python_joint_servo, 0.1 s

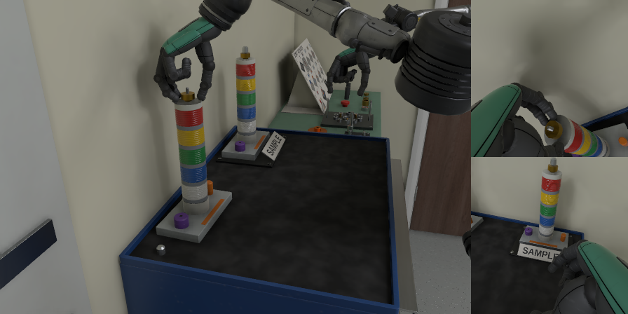R joints 55 96 -50 131 -96 45 -121, 425 -252 171, 7 49 -87, 99 -14 0, 39, tips 15 9 125, 15 84 126, 6 44 74, -10 40 66, -21 39 59. L joints 99 20 -75 53 60 -80 41, 685 149 259, 0 0 -100, -99 -16 0, 30, tips 15 -25 124, 23 -70 125, 6 -70 126, -10 -41 61, -21 -39 55. Torso joints 349. Base. Camera 399 823 461, 26 -87 -41, -96 -28 -3
right.servo_j([0.958, 1.680, -0.878, 2.282, -1.679, 0.781, -2.114])
right.gripper.move(0.039)
right.move_thumb(0.015, 0.009, 0.125)
right.move_index(0.015, 0.084, 0.126)
right.move_middle(0.006, 0.044, 0.074)
right.move_ring(-0.010, 0.040, 0.066)
right.move_little(-0.021, 0.039, 0.059)
left.servo_j([1.729, 0.342, -1.306, 0.921, 1.049, -1.393, 0.708])
left.gripper.move(0.030)
left.move_thumb(0.015, -0.025, 0.124)
left.move_index(0.023, -0.070, 0.125)
left.move_middle(0.006, -0.070, 0.126)
left.move_ring(-0.010, -0.041, 0.061)
left.move_little(-0.021, -0.039, 0.055)
torso.move(0.349)
base.move(0.000, 0.000, 0.000)

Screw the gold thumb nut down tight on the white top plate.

right.move_middle(0.007, 0.044, 0.074)
left.servo_j([1.761, 0.212, -1.357, 0.790, 0.923, -1.534, 1.037])
left.gripper.move(0.031)
left.move_thumb(0.015, -0.024, 0.124)
left.move_ring(-0.010, -0.041, 0.064)
left.move_little(-0.021, -0.039, 0.056)
